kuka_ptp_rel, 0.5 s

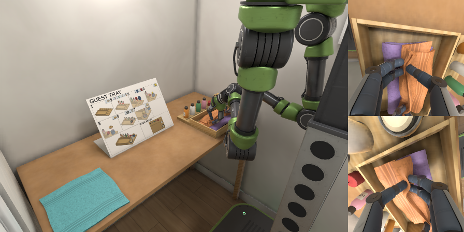R joints -1 -20 128 -13 -59 -160, 438 -240 58, 20 0 -98, -94 29 -19, 0, tips 0 -6 141, 12 12 144, -12 11 145. L joints -53 2 107 -41 -76 -129, 426 -88 56, 21 0 -98, 98 0 21, 2, tips 0 8 142, 12 -12 146, -12 -11 145. Torso joints 638. Base. Camera -172 787 677, 63 -60 -50, -69 -72 -2

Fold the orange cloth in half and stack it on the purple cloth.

R: PTP_REL {A1 -0.37, A2 -2.34, A3 -0.23, A4 -1.13, A5 3.15, A6 1.27}
L: PTP_REL {A1 -1.36, A2 -1.32, A3 -0.14, A4 -1.57, A5 0.73, A6 2.13}
L: GRIP(0.0)
